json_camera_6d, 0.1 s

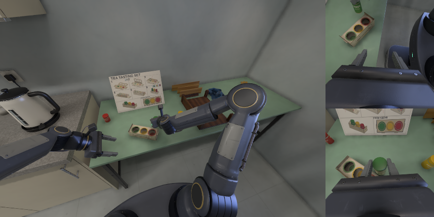R -45 67 732, -33 -6 94, 91 -29 30, 41. L -245 191 547, 62 37 69, 37 64 -67, 75. Camera 671, 0 -73 -69
{"right": {"position": [-0.045, 0.067, 0.732], "rotation": [-0.250, -0.956, -0.151, 0.910, -0.285, 0.300], "gripper": 0.041}, "left": {"position": [-0.245, 0.191, 0.547], "rotation": [0.692, -0.675, -0.258, 0.371, 0.638, -0.674], "gripper": 0.075}}

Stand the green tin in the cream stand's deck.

{"right": {"position": [-0.097, 0.066, 0.716], "rotation": [-0.304, -0.936, -0.177, 0.857, -0.350, 0.379], "gripper": 0.033}, "left": {"position": [-0.245, 0.191, 0.546], "rotation": [0.692, -0.674, -0.258, 0.371, 0.639, -0.674], "gripper": 0.075}}
